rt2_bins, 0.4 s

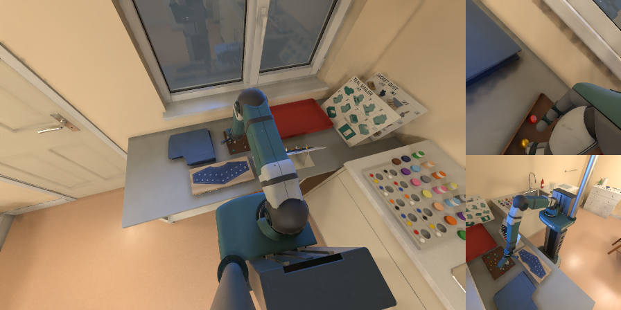R 636 63 48, 0 0 -100, 100 8 0, 9, tips 15 29 124, 16 64 126, 7 43 74. Base. Camera 5 160 934, 50 -9 -86, -19 -98 0

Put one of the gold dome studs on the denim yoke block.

0 128 128 110 129 128 128 245 129 132 127 128 123 127 128 128 128 128 128 128
